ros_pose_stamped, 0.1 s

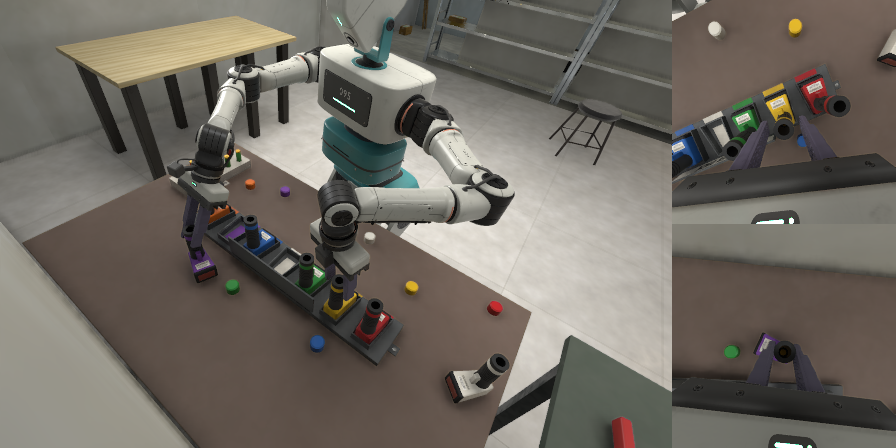R 660 48 113, 41 6 -91, 16 -99 0, 32. L 458 383 137, -14 0 -99, 3 100 0, 56. Base. Camera 779 674 747, -50 -51 -70, -77 63 9
right_pose: {position: {x: 0.6602, y: 0.0484, z: 0.1128}, orientation: {x: -0.974, y: -0.078, z: -0.214, w: 0.015}}
right_gripper: {position: 0.0321}
left_pose: {position: {x: 0.4576, y: 0.3832, z: 0.1371}, orientation: {x: -0.016, y: -0.997, z: -0.001, w: 0.069}}
left_gripper: {position: 0.0563}
base: {forward: 0.0000, left: 0.0000, turn_left: 0.000}

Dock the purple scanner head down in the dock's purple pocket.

right_pose: {position: {x: 0.6583, y: 0.0485, z: 0.1348}, orientation: {x: -0.971, y: -0.103, z: -0.215, w: 0.025}}
right_gripper: {position: 0.0223}
left_pose: {position: {x: 0.4538, y: 0.3893, z: 0.1722}, orientation: {x: 0.002, y: -0.998, z: 0.001, w: 0.065}}
